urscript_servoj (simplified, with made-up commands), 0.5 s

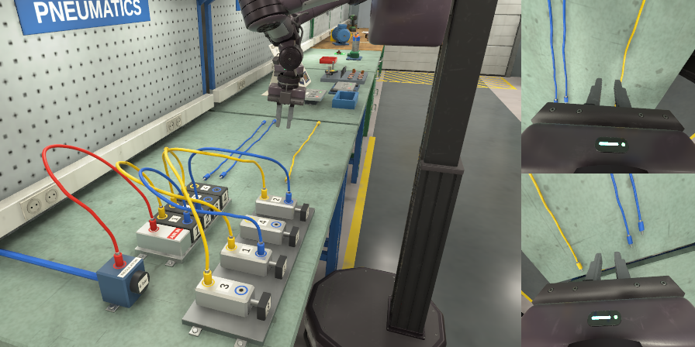R joints 75 59 -99 94 -67 -7 -133, 457 -308 131, 0 5 -100, 97 -23 -1, 22. L joints 74 27 -103 109 -74 -25 -90, 366 60 133, 9 0 -100, -98 -15 -9, 22. Torso joints 925. Base. Camera 50 1164 510, 30 -85 -43, -94 -34 0
right: servoj([1.3120, 1.0297, -1.7213, 1.6417, -1.1773, -0.1246, -2.3197])
right: rq_move(203)
left: servoj([1.2949, 0.4668, -1.7977, 1.9086, -1.2951, -0.4391, -1.5692])
left: rq_move(203)
set_torso([0.925])
set_base([0.000, 0.000, 0.0000])

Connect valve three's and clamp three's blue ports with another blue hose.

right: servoj([1.3982, 0.6140, -1.9707, 1.3769, -1.3385, -0.3501, -2.2469])
left: servoj([1.4958, 0.2660, -2.1433, 1.4593, -1.3302, -0.1505, -1.8387])
set_torso([0.926])
